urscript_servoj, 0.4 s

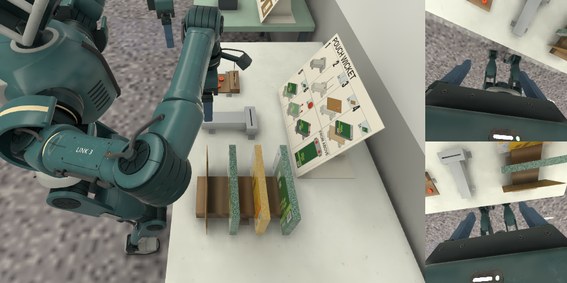R joints 115 36 -90 106 -66 97 -103, 399 -119 291, 0 2 -100, -9 -100 -2, 96. L joints 131 44 -95 117 127 -97 74, 326 149 331, 0 0 -100, 0 -100 0, 105. Torso joints 381. Base. Camera 340 -590 762, 9 59 -80, 99 -16 -1
servoj([2.0140, 0.6346, -1.5779, 1.8465, -1.1498, 1.7000, -1.8054]) # right
rq_move(33) # right
servoj([2.2854, 0.7670, -1.6631, 2.0473, 2.2147, -1.6954, 1.2968]) # left
rq_move(12) # left
set_torso([0.381])
set_base([0.000, 0.000, 0.0000])

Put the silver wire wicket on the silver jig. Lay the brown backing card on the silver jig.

servoj([2.0496, 0.7908, -1.6468, 1.9389, -1.1291, 1.5814, -1.2117]) # right
rq_move(167) # right
servoj([2.2205, 0.7865, -1.7002, 2.0042, 2.1259, -1.6840, 1.2007]) # left
set_torso([0.380])
